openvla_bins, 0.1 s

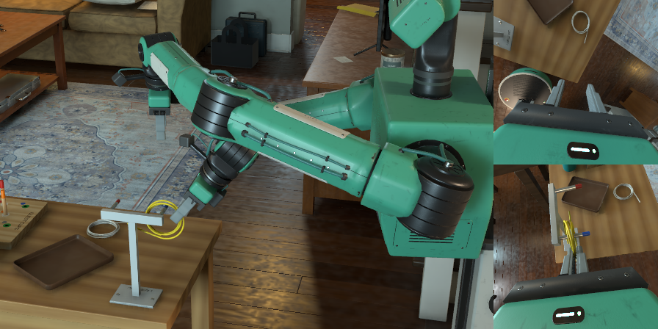R -146 108 1747, -61 66 43, 21 -39 90, 5. L -198 -84 1912, -4 79 61, -5 -61 79, 45. Camera 1781, 1 -91 -41

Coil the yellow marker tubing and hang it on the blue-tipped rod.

127 132 129 130 129 127 0 128 128 128 128 128 128 103
